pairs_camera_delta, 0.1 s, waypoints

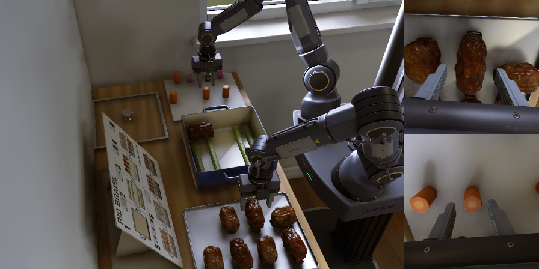R 18 -202 1677, 0 73 68, -98 14 -15, 45. L 160 209 1256, 0 73 68, 99 -11 11, 69. Base. Camera 1946, 0 -73 -68

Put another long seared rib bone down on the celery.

R: position x=+0 y=+0 z=+0 rotation rx=-0.1 ry=+0.4 rz=-0.1 | L: position x=-1 y=+9 z=+8 rotation rx=+0.0 ry=-0.5 rz=-0.3 | base forward=+1 left=+1 turn_left=+0.0
